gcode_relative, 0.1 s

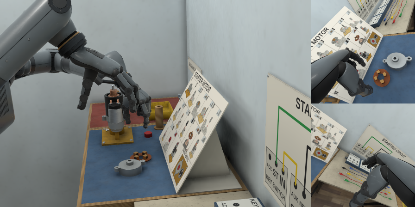R 502 -220 1187, 0 0 -100, 100 0 0, 96, tips 17 -13 122, 29 106 123, 6 107 125, -18 107 121. L 509 224 977, -1 -1 -100, -90 44 1, 39, tips 17 -9 124, 27 -84 125, 6 -44 75, -13 -40 67. Base. Camera 675 -1080 1461, -7 95 -31, 100 6 -5

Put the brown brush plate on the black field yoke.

T2 G91 G1 X2.7 Y-6.1 Z-19.0 A0.0 B0.0 C0.0 S39.0
